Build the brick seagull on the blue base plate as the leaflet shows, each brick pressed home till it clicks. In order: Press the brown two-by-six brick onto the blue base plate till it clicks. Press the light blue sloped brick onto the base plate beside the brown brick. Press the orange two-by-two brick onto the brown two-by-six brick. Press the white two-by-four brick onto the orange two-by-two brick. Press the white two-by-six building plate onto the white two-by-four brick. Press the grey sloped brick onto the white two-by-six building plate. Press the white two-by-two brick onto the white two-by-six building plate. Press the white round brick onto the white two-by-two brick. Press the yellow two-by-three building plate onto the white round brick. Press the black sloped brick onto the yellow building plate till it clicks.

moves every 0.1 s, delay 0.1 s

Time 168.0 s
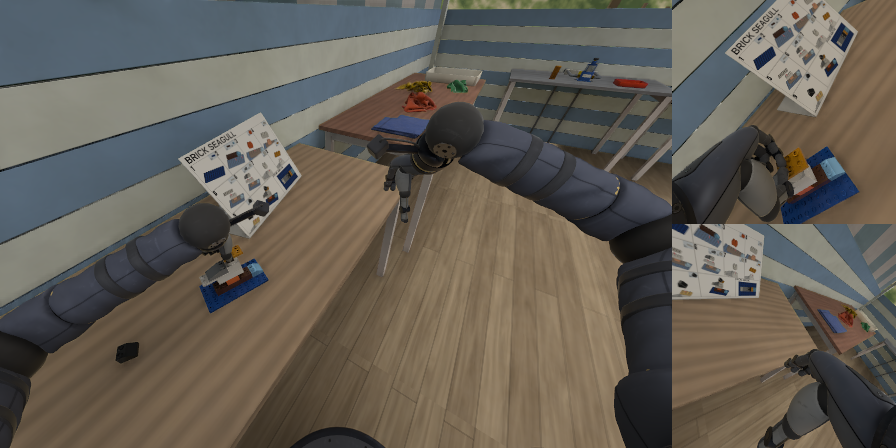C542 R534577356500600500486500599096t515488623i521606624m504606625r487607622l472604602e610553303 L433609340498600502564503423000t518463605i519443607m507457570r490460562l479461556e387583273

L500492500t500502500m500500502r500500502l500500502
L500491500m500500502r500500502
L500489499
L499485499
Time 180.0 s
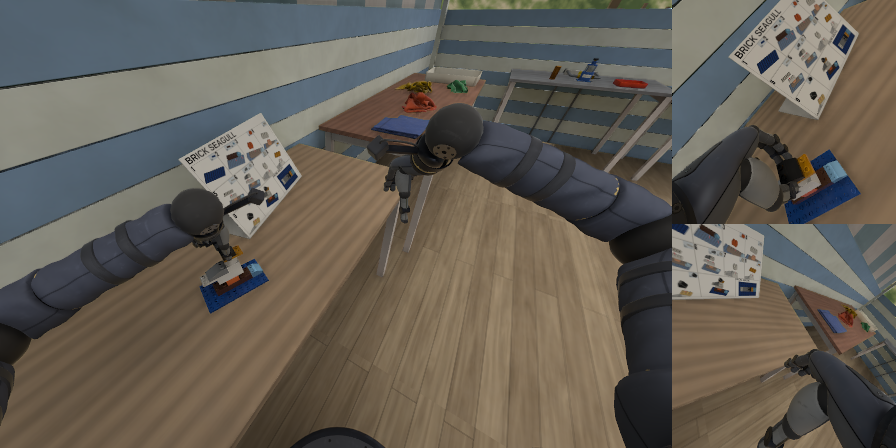C542 R534577356500600500486500599096t515488623i521606624m504606625r487607622l472604602e610554303 L432605341500600500564500423031t515477625i524431626m506431625r490457556l478458551e385576274

Lt500503500i500496500m500496500
Lt500508500i500493500m500493500r500502503l501501504
Lt500506500m500495500r500501503l501501503
Lr500502506l501502506
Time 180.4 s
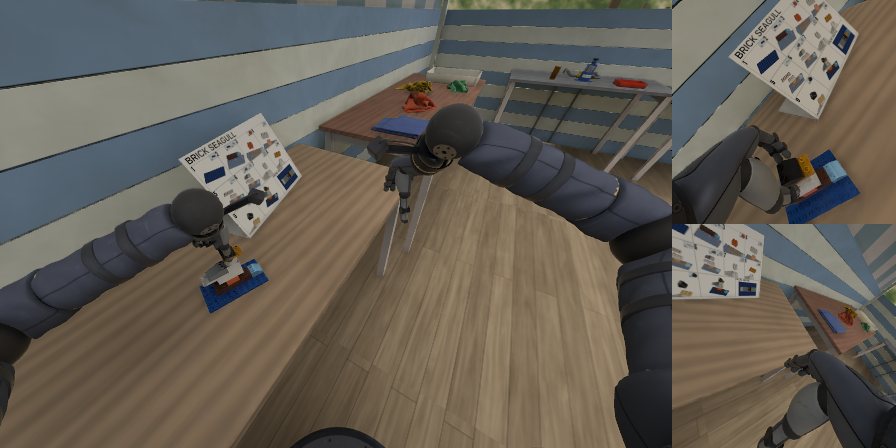C542 R534577356500600500486500599096t515488623i521606624m504606625r487607622l472604602e610554303 L432605341500600500564500423043t515482625i524425626m506425625r490458559l478459553e385576274

Lr500501503l500500503
Ll500500503
L500499500t500499500r500500502l500500502
L500498500t500503500i500496500m500496500
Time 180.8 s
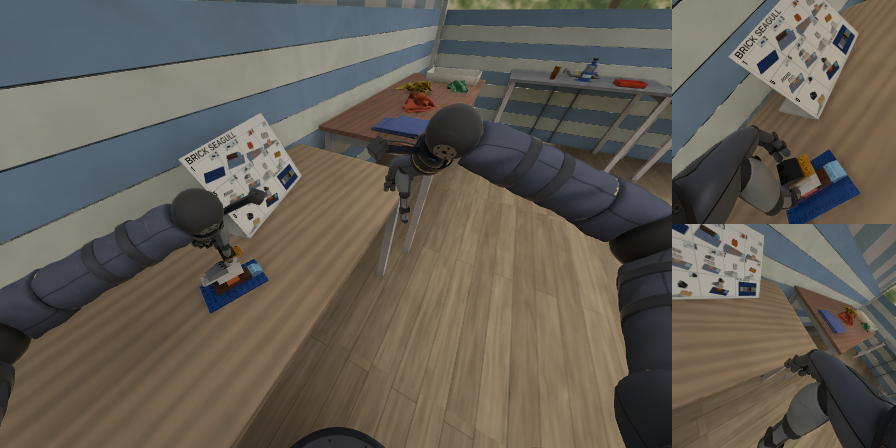C542 R534577356500600500486500599096t515488623i521606624m504606625r487607622l472604602e610554303 L433605341500600500564500423044t515483624i524424626m506424625r490459562l478460557e386576274

L500494500t500511500i500488500m500488500r500500502
L500489499t500519500i500481500m500481500r500500502l501500501
L500481496e498488503
L501476492r500500502e495477503
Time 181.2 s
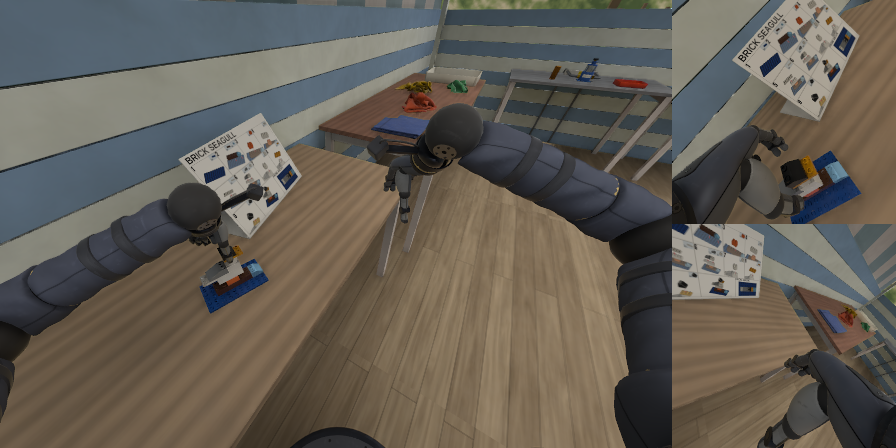C542 R534577356500600500486500599096t515488623i521606624m504606625r487607622l472604602e610554303 L433600340500600500564500423078t515499625i524406626m506407626r490459565l479460559e385573275

L502476482r500501501l500501501e491472499
L503480471e489473494
L503486464e486474489
L503490462e487474488
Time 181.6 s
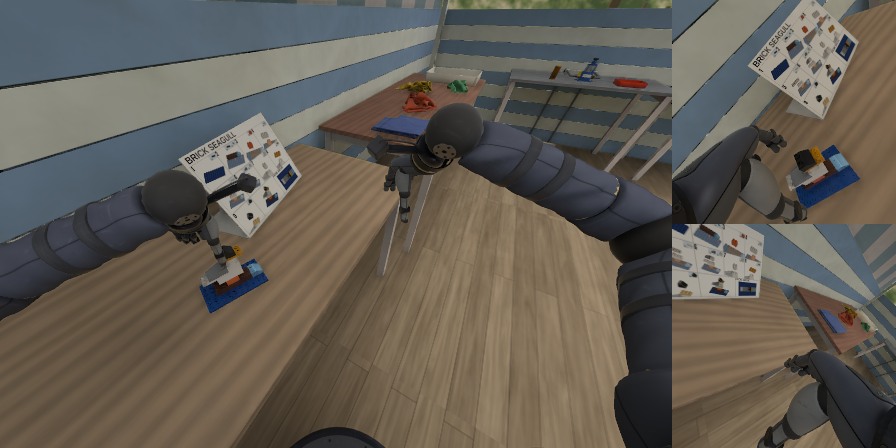C542 R534577356500600500486500599096t515488623i521606624m504606625r487607622l472604602e610554303 L434591329500600500564500423083t515502624i524404626m506404626r490460566l479461560e380561273

L503492464e490475489
L503492468e493478491
L502493476e495483494
L501495485e497489495
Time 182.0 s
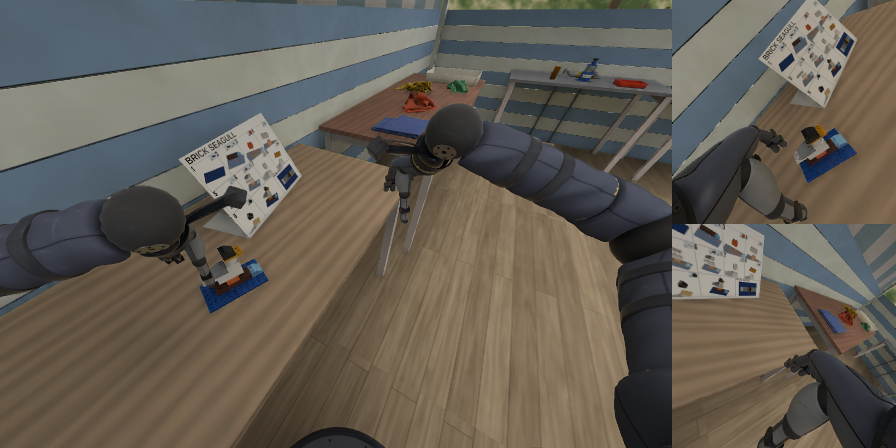C542 R534577356500600500486500599096t515488623i521606624m504606625r487607622l472604602e610554303 L435587316500600501564500423083t515502624i524404626m506404626r490460566l479461560e377552268

L501497493e499493498
L500499498
hold
hold
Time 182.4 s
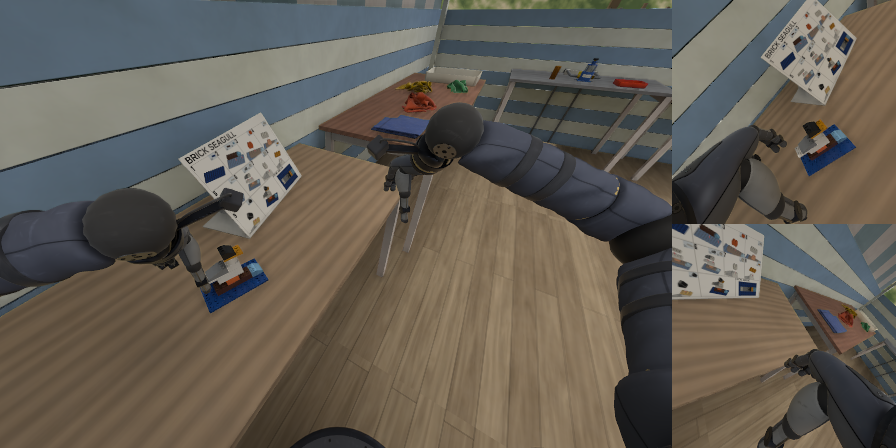C542 R534577356500600500486500599096t515488623i521606624m504606625r487607622l472604602e610554303 L435587314500600500564500423083t515502624i524404626m506404626r490460566l479461560e376550267

hold
hold
hold
hold
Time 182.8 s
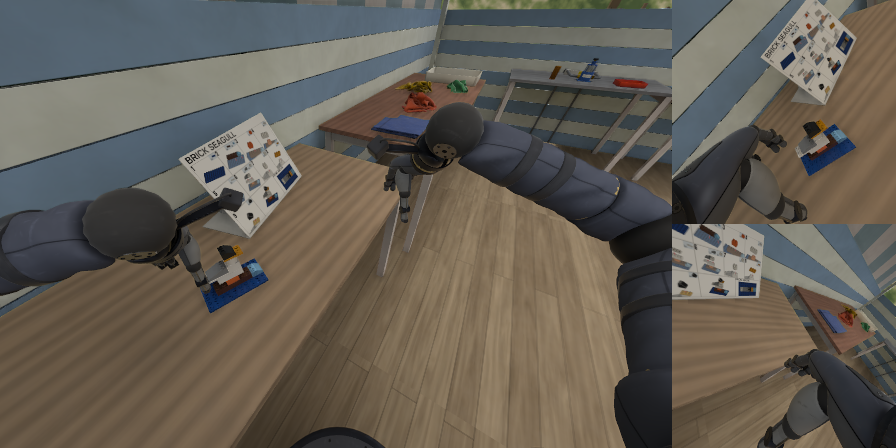C542 R534577356500600500486500599096t515488623i521606624m504606625r487607622l472604602e610554303 L435587314500600500564500423083t515502624i524404626m506404626r490460566l479461560e376550268

hold
hold
hold
hold
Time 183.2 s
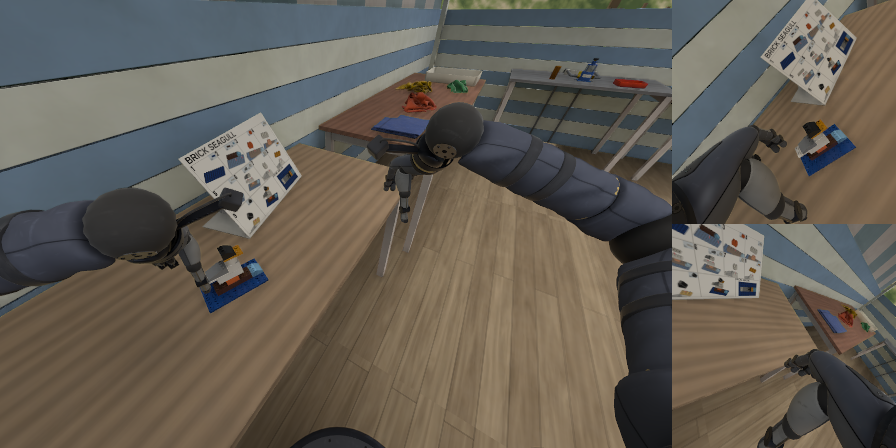C542 R534577356500600500486500599096t515488623i521606624m504606625r487607622l472604602e610554303 L435587314500600500564500423083t515502624i524404626m506404626r490460566l479461560e376550268

done
